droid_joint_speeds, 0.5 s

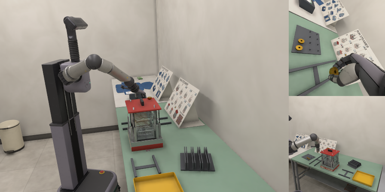R joints 118 23 42 102 -78 -16 14, 501 30 958, 1 0 -100, 56 83 0, 20, tips 12 23 104, 17 55 105, 3 56 106, -11 49 102. Torso joints 823. Base. Camera 930 -1540 1503, -23 93 -29, 97 23 -6

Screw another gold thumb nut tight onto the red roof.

[-0.19, 0.64, 0.66, -0.21, 0.79, -1.09, -1.78, 0.94, 0.000, 0.000, 0.000, 0.000, 0.000, 0.000, 0.001, -0.002, -0.003, 0.000, 0.000, 0.000, 0.000, 0.000, 0.000, 0.000]
